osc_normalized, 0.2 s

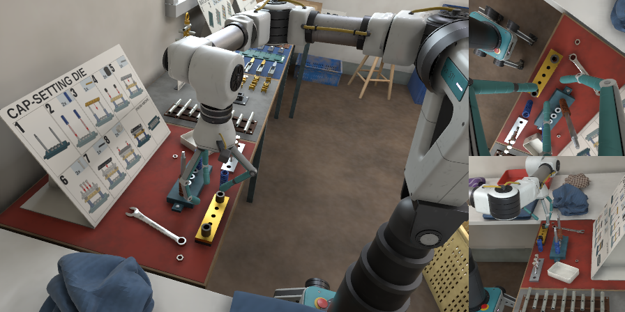R 455 56 80, 0 0 -100, 100 0 0, 55, tips 0 -26 167, 33 19 191, -33 19 191. Base. Camera 313 575 597, 15 -79 -60, -96 -25 9

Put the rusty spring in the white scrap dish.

[0.199, -0.099, 0.204, 0.001, -0.002, -0.016, 0.52, 0.000, 0.008, -0.001, -0.048, -0.027, -0.090, 0.048, -0.027, -0.090, 0.000, 0.000, 0.000]
